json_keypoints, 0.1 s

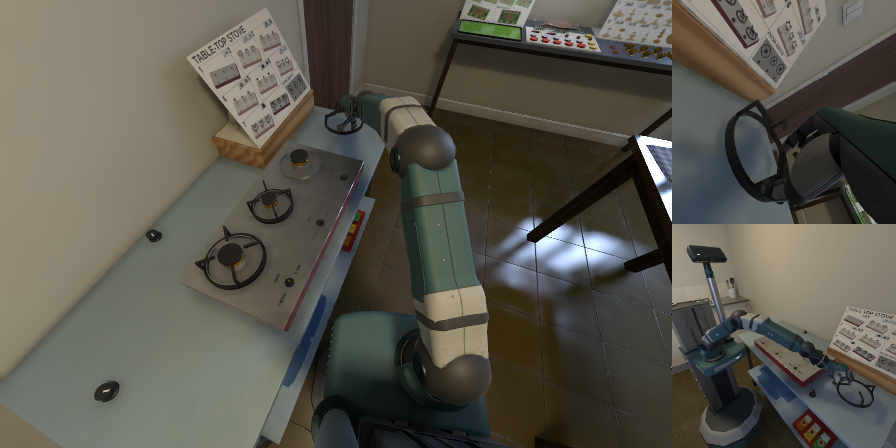R 822 246 115, 39 -6 -92, 81 50 31, 26, tips 15 18 124, 15 75 125, 6 44 67. Base. Camera 10 183 658, 54 8 -84, 14 -99 0
{"arm": {"points": [775.8, 253.7, 225.5, 803.7, 234.8, 108.0, 841.2, 258.0, 122.3], "thumb": [14.6, 18.2, 124.4], "index": [15.3, 75.1, 125.5], "middle": [6.3, 44.0, 66.8]}, "base": [0.0, 0.0, 0.000]}

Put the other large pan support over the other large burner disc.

{"arm": {"points": [751.9, 261.8, 266.9, 786.7, 247.4, 151.9, 811.6, 263.6, 161.6], "thumb": [16.0, 32.9, 122.1], "index": [16.4, 61.0, 122.9], "middle": [6.3, 44.0, 64.3]}}
